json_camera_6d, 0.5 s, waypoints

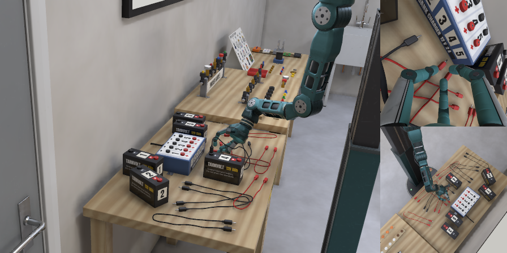R 130 93 1940, -68 56 47, -6 -68 73, 26, tips 0 -21 153, 19 11 153, -18 11 153. Base. Camera 888, 6 -92 -39
{"arm": {"position": [0.130, 0.093, 1.940], "rotation": [-0.730, -0.473, -0.493, -0.057, -0.677, 0.733], "gripper": 0.026, "thumb": [0.000, -0.021, 0.153], "index": [0.019, 0.011, 0.153], "middle": [-0.018, 0.011, 0.153]}, "base": [0.000, 0.000, 0.000]}

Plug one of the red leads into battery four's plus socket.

{"arm": {"position": [0.105, 0.119, 1.960], "rotation": [-0.721, -0.464, -0.514, -0.078, -0.683, 0.726], "gripper": 0.026, "thumb": [0.000, -0.021, 0.153], "index": [0.019, 0.010, 0.153], "middle": [-0.018, 0.011, 0.153]}, "base": [0.000, 0.000, -0.001]}
